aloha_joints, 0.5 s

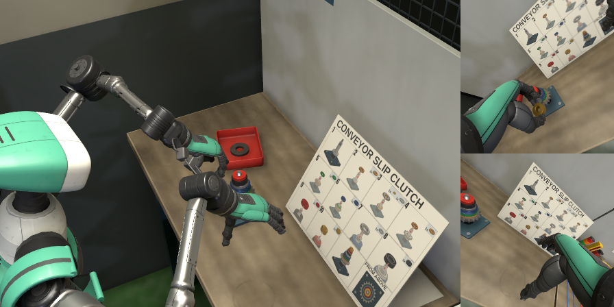R joints 123 66 -77 118 -99 89 -130, 513 -227 192, 1 0 -100, 100 0 1, 96, tips 15 -12 123, 21 106 124, 4 106 125, -12 107 122, -28 103 103. L joints 137 28 -94 107 84 -85 80, 507 2 173, -1 0 -100, -100 0 1, 23, tips 15 -28 124, 23 -66 125, 6 -67 125, -10 -42 56, -22 -41 51. Torso joints 145. Base. Camera 179 -1015 1117, 28 72 -63, 91 -40 -6
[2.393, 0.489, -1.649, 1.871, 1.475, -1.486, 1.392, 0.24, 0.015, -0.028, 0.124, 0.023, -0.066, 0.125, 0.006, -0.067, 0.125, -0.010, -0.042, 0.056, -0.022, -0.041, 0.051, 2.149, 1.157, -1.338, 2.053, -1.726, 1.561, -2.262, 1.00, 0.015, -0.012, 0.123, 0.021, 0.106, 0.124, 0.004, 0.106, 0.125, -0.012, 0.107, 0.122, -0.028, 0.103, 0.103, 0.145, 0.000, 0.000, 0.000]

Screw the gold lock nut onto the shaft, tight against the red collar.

[2.393, 0.342, -1.730, 1.665, 1.463, -1.628, 1.651, 0.09, 0.016, -0.040, 0.120, 0.023, -0.061, 0.123, 0.006, -0.061, 0.123, -0.011, -0.042, 0.056, -0.021, -0.041, 0.051, 2.143, 1.158, -1.342, 2.053, -1.729, 1.555, -2.261, 1.00, 0.015, -0.013, 0.122, 0.021, 0.105, 0.124, 0.004, 0.106, 0.125, -0.012, 0.107, 0.122, -0.028, 0.104, 0.102, 0.146, 0.000, 0.000, 0.000]
